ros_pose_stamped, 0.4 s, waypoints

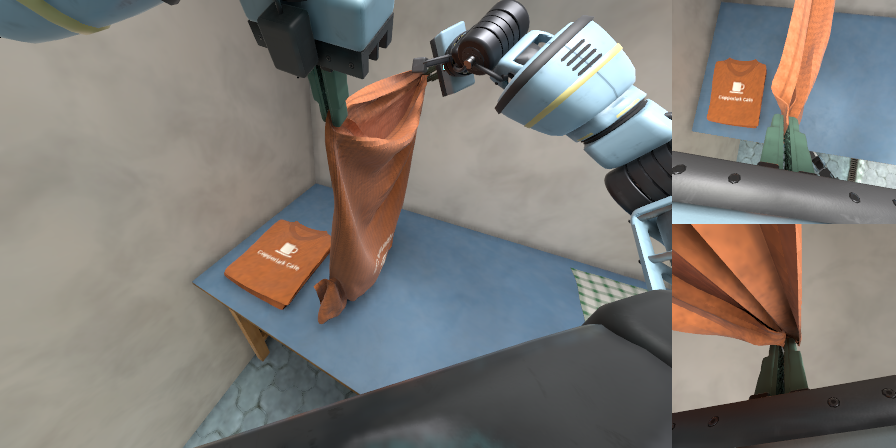R 669 -408 1379, 93 -17 -32, 36 33 87, 4. L 368 -89 1385, 46 -26 -85, -71 -68 -17, 4. Base. Head -14 40. Camera 91 -21 1453, 74 -19 -64, -25 -97 0
right_pose: {position: {x: 0.6691, y: -0.4078, z: 1.3795}, orientation: {x: 0.507, y: 0.636, z: 0.277, w: 0.512}}
right_gripper: {position: 0.0036}
left_pose: {position: {x: 0.3680, y: -0.0890, z: 1.3852}, orientation: {x: 0.875, y: -0.400, z: 0.272, w: 0.025}}
left_gripper: {position: 0.0039}
base: {forward: 0.0000, left: 0.0000, turn_left: 0.000}
head: {pan: -0.249, tilt: 0.701}

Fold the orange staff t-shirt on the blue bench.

right_pose: {position: {x: 0.6495, y: -0.4278, z: 1.3227}, orientation: {x: 0.502, y: 0.652, z: 0.252, w: 0.509}}
right_gripper: {position: 0.0067}
left_pose: {position: {x: 0.3471, y: -0.1077, z: 1.3286}, orientation: {x: 0.876, y: -0.405, z: 0.263, w: 0.007}}
left_gripper: {position: 0.0069}
